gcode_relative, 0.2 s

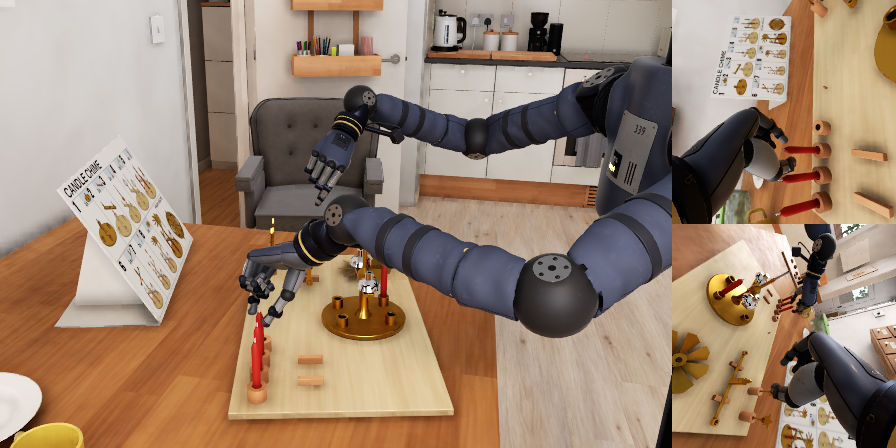R 626 -236 186, 43 3 -90, 8 99 7, 19, tips 15 23 124, 15 70 126, 6 43 74, -10 40 66, -21 39 60. L 708 118 108, 39 26 -88, -65 76 -7, 13, tips 15 -27 124, 15 -67 125, 6 -43 74, -10 -40 66, -21 -39 59. Base. Camera 582 1019 592, 1 -94 -35, -100 -1 1

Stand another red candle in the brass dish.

T1 G91 G1 X0.0 Y0.0 Z0.0 A0.0 B0.0 C0.0 S19.1
T2 G91 G1 X-0.1 Y-0.4 Z-8.3 A0.0 B0.0 C0.0 S9.6
T2 M100 (thumb) 0.1 -0.9 0.0
T2 M100 (index) 0.1 2.1 0.0
T2 M100 (middle) -1.0 0.1 0.0
